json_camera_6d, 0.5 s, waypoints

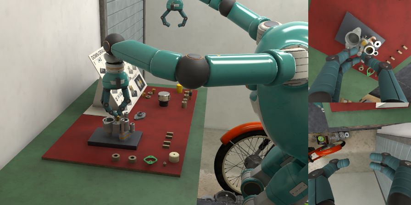R 106 -407 1779, -3 92 39, -98 -10 16, 42, tips 0 -30 129, 12 29 130, -12 29 130. L -131 32 1144, -2 92 38, 94 -12 33, 0, tips 0 9 146, 12 -11 147, -12 -5 145. Base. Camera 610, 2 -92 -39
{"right": {"position": [0.106, -0.407, 1.779], "rotation": [-0.184, 0.380, -0.906, -0.983, -0.096, 0.160], "gripper": 0.042, "thumb": [0.000, -0.030, 0.129], "index": [0.012, 0.029, 0.130], "middle": [-0.012, 0.029, 0.130]}, "left": {"position": [-0.131, 0.032, 1.144], "rotation": [-0.353, -0.362, 0.863, 0.935, -0.116, 0.334], "gripper": 0.000, "thumb": [0.000, 0.009, 0.146], "index": [0.012, -0.011, 0.147], "middle": [-0.012, -0.005, 0.145]}, "base": [0.000, 0.000, 0.000]}

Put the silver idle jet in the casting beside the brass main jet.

{"right": {"position": [0.106, -0.407, 1.779], "rotation": [-0.184, 0.380, -0.906, -0.983, -0.095, 0.160], "gripper": 0.042, "thumb": [0.000, -0.030, 0.129], "index": [0.012, 0.029, 0.130], "middle": [-0.012, 0.029, 0.130]}, "left": {"position": [-0.130, 0.038, 1.146], "rotation": [-0.352, -0.397, 0.847, 0.935, -0.115, 0.335], "gripper": 0.000, "thumb": [0.000, 0.004, 0.144], "index": [0.012, -0.003, 0.143], "middle": [-0.012, -0.005, 0.145]}, "base": [0.000, 0.000, 0.000]}
